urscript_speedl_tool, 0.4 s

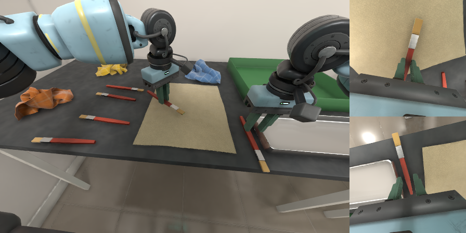R 232 262 213, 0 100 0, -100 0 6, 29. L -40 261 343, 0 100 1, -68 0 -74, 15. Base. Head 6 46. Camera 312, 0 72 70, 100 0 0

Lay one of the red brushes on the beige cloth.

speedl(in_tool([0.021, -0.006, 0.003, 0.00, 0.00, -0.02]), a=5) # right
rq_move(192) # right
speedl(in_tool([0.079, 0.004, -0.001, 0.00, 0.02, -0.64]), a=5) # left
rq_move(225) # left
set_base([0.000, 0.000, 0.000])
set_head([0.00, 0.00])
